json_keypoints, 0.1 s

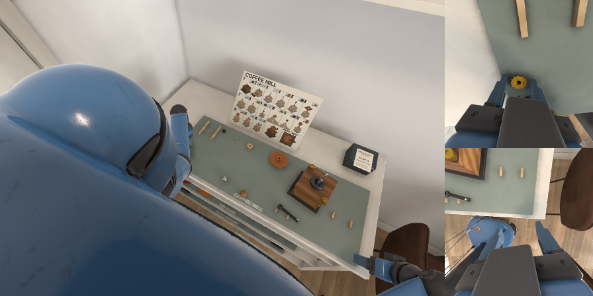R 415 -291 173, 23 11 -97, 43 -90 0, 69. L 391 598 27, 0 0 -100, -16 -99 0, 47. Base. Camera 82 47 882, 40 37 -84, 67 -74 0
{"right": {"points": [386.7, -305.1, 288.6, 395.8, -251.0, 172.9, 433.8, -331.8, 172.5]}, "left": {"points": [390.5, 597.5, 147.3, 385.2, 564.2, 27.3, 395.8, 630.8, 27.3]}, "base": [0.0, 0.0, 0.000]}

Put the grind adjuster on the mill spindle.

{"right": {"points": [386.7, -305.2, 288.5, 395.8, -251.1, 172.8, 433.8, -331.9, 172.5]}, "left": {"points": [391.2, 596.6, 142.9, 386.0, 563.5, 22.9, 396.6, 630.1, 23.0]}, "base": [-0.1, -0.1, 0.000]}
